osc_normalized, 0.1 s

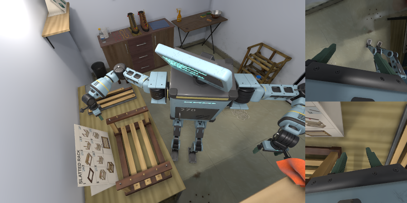R 101 -727 168, 0 1 -100, -72 -69 -1, 55. L 261 435 136, 0 -1 -100, 0 -100 1, 110. Base. Camera 653 -135 1084, -62 -16 -77, -14 99 -9

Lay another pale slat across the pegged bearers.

[-0.064, -0.042, -0.026, -0.009, -0.005, 0.010, 0.00, 0.000, 0.000, 0.000, 0.000, 0.000, 0.000, -1.00, 0.000, 0.000, 0.000]
